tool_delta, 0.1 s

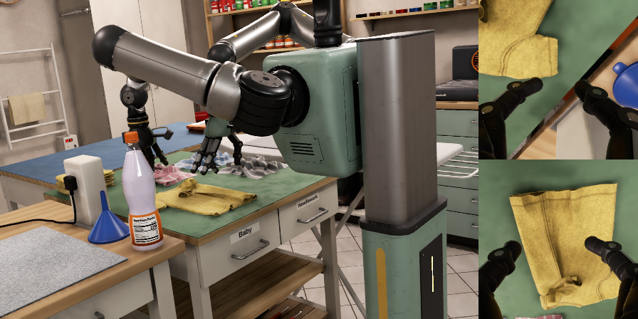R -80 363 1440, 1 100 1, -72 1 -69, 67, tips 0 -49 145, 23 99 132, 0 36 146, -23 98 133. L -309 372 1440, 0 100 2, -22 2 -97, 32, tips 0 26 145, 23 -99 132, 0 -24 147, -23 -102 129. Base. Camera 1347, -2 24 97, 99 10 0

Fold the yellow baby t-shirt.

R503515503500500499482t500509500i500503497m500489500r500505496 L499500505500500499499t500500500i500497497m500500500r500500500 B500500500
